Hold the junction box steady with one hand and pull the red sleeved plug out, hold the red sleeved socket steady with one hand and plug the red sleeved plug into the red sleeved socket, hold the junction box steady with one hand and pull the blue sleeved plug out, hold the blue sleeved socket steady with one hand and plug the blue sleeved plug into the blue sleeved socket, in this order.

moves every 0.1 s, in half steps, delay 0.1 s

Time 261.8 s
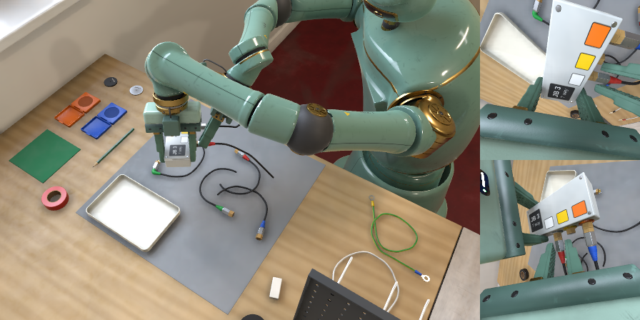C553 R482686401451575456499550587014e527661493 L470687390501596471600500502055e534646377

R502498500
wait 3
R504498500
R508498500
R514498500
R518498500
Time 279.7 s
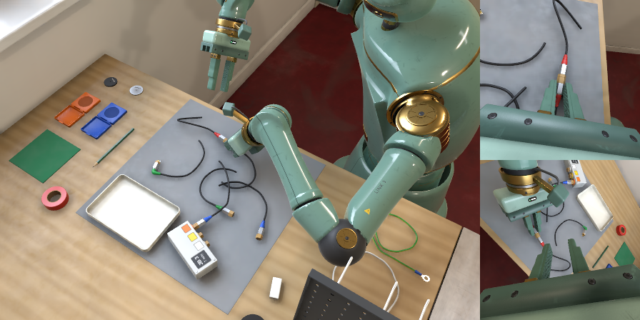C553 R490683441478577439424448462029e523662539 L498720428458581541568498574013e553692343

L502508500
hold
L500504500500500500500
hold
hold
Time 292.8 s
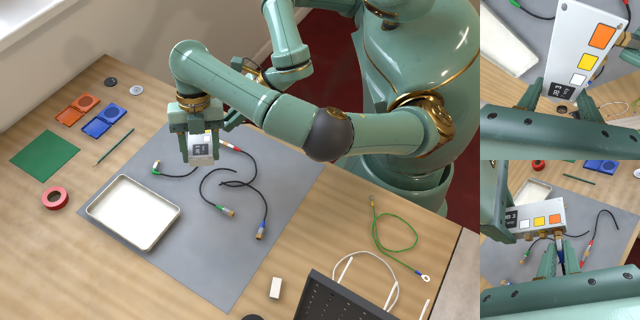C553 R494687415435575490487502599013e531647493 L483686390505595468600498509055e540640369

hold
hold
hold
hold
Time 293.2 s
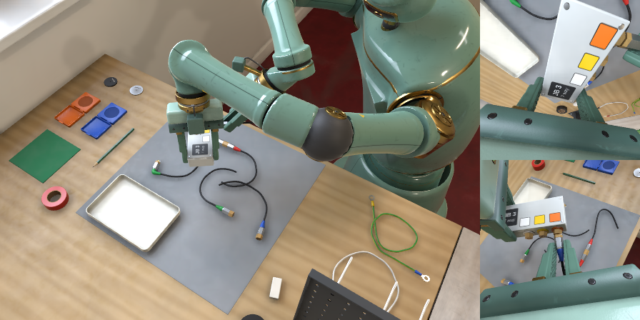C553 R495687415435575490487502599013e531647493 L482686390505595468599498510055e540640369

R516498502500504496500
R516498500502508496500
R516498500504508494500
R516498500502508494500
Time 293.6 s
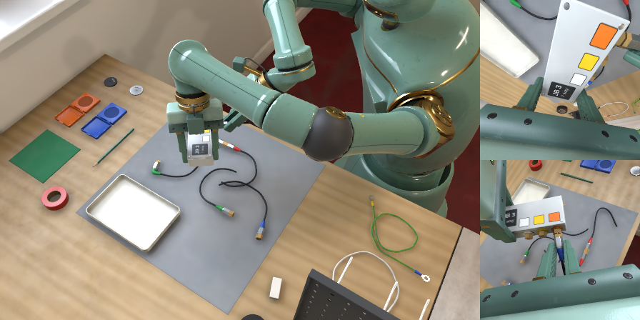C553 R495687415435576493491502600013e532647491 L482686390505595468600498510055e540640369

R518498500
R520498502
R518498502
L500498500500498500490
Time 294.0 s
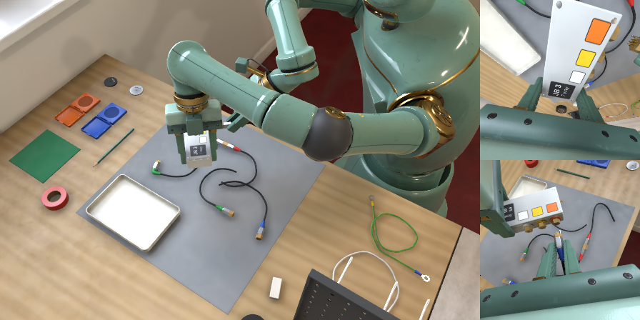C553 R498687415437577495494501600013e533646490 L481686389505595468599500513054e540641369

L502498500500500500490
R500498500 L502496500500500502490
L502496502
hold
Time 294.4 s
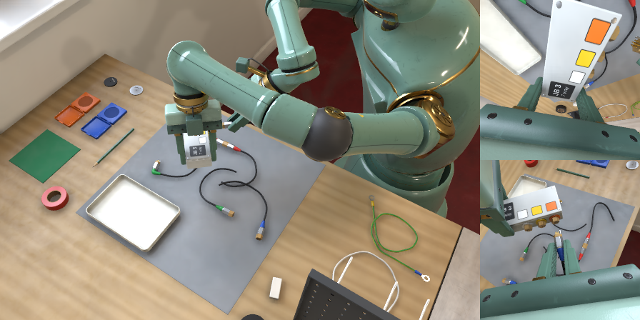C553 R498687415437577495494501600013e533646490 L481686389504595468599500514054e540641369

hold
hold
hold
L502496500
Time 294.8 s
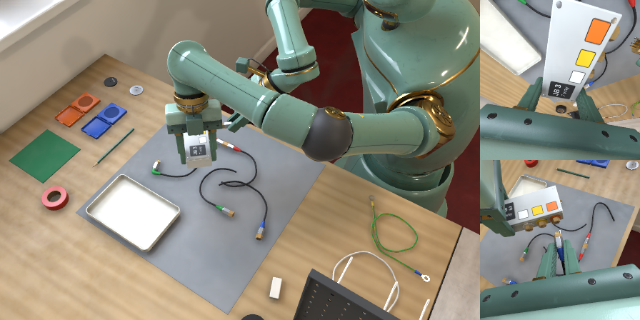C553 R498687415437577495494501600013e533646490 L481686390504595468599500514054e540641369

hold
L500496500
L492498498
L482498494
R500498500500498500500 L476504480502496498500
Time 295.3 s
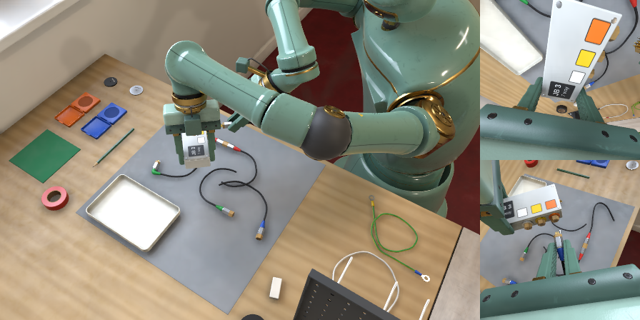C553 R498687415437577495494501600013e533646490 L480686389504595468599500514054e539641370

R500498502500494500500 L478510462502490498500
R500500502500488498500 L492520440500482500500
R500502502498482496500 L507530420500476502500
R500504500498482496500 L517538410500472502500
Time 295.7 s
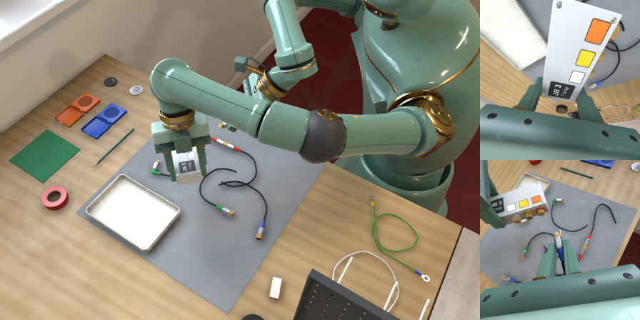C553 R497687415438578491487502599013e532646492 L476690379509595469597499524054e538643370

R500502500498482496500 L521542408500472502500
R500500502498484496500 L523550412502472502500
R500502504498486496500 L521556416504474502500e522546446
R500502504498488496500 L519558420504476502500
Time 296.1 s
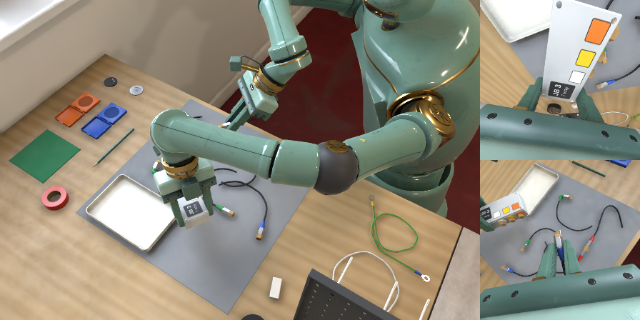C553 R497688416442580482475504597013e529649497 L480701359514595472590500544054e542650358

R500502502498490494500 L520556426504478502500
R500500502498494496500 L516550444504482502500
R502500502500496498500 L510542462502488502500
L506532480500494502500
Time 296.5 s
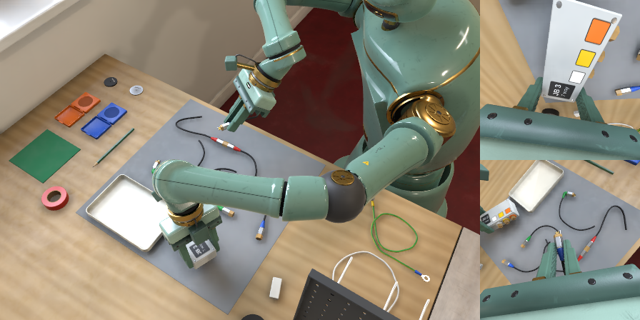C553 R497688416446581477469506595013e527651500 L484714344517596478582499558054e546659349

R502498502500498500500 L502524494
L500518502
L502510502
R500498500
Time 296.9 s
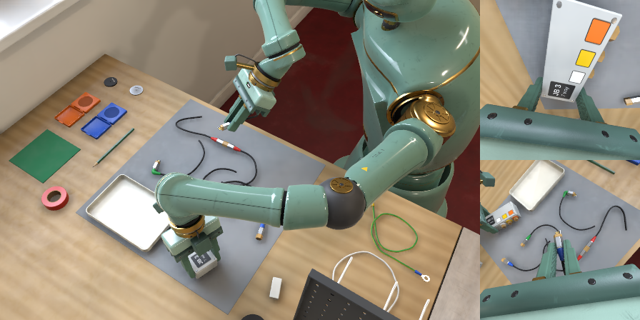C553 R497688416447581476467506594013e527651501 L484719343517596477581499559054e546663348

L502500500
hold
hold
L502498500498500500518
hold
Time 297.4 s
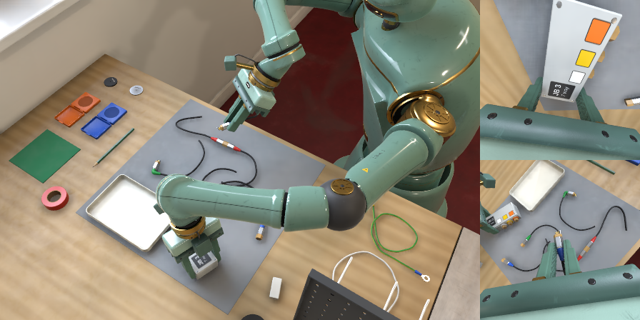C553 R497688416447581476467506594013e527651501 L484720342517596478581499559054e547663347

hold
R502498500 L500498502
hold
hold
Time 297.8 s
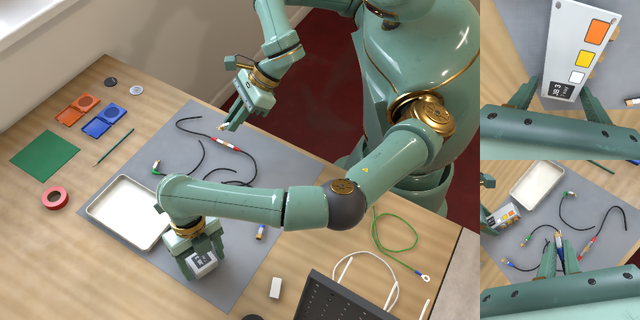C553 R497688416447581476467506594013e527651501 L484720343517596477581500559072e547663348

hold
L502490500
L502480500
L502466500
